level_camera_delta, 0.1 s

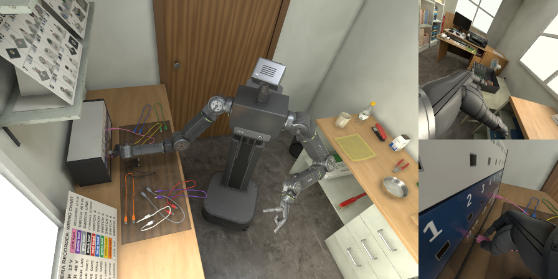R -487 1220 879, -52 85 -10, -21 0 98, 1, tips 13 30 104, 14 48 105, 6 38 53, -9 36 47, -18 35 43. L 372 1081 441, -87 37 -34, -40 -11 91, 61, tips 13 11 103, 13 -88 104, 5 -37 62, -8 -34 56, -18 -32 50. Base. Camera 1282, 6 76 65, 100 -8 0

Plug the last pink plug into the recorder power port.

R496500498500500500499t502518492i503483492m500500500r500500500l501499501 L500500500500500500499t500500500i500499500m500500500r500500500l500500500 B500500500
